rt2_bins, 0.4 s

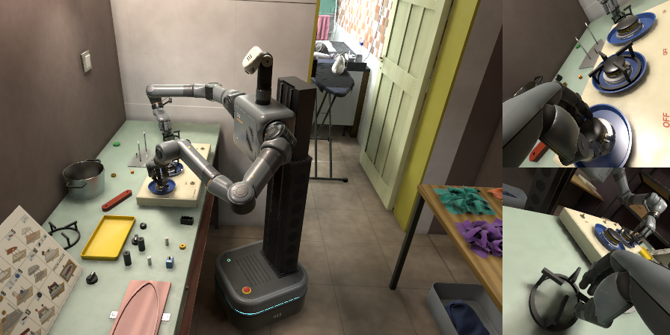R 330 -600 871, -1 11 -99, -5 99 11, 22, tips 17 27 124, 25 66 125, 6 66 125, -13 40 67. L 500 -42 914, -2 -3 -100, -31 95 -2, 35, tips 17 -18 124, 26 -71 125, 6 -68 124, -14 -43 56. Base. Camera 770 1312 1762, -40 -77 -50, -90 44 4

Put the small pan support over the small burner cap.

0 128 128 128 128 128 128 231 128 134 128 127 122 128 128 122 128 128 128 128 128 128 128 128 128 128 202 128 128 128 128 128 128 128 128 128 128 128 128 128 128 128
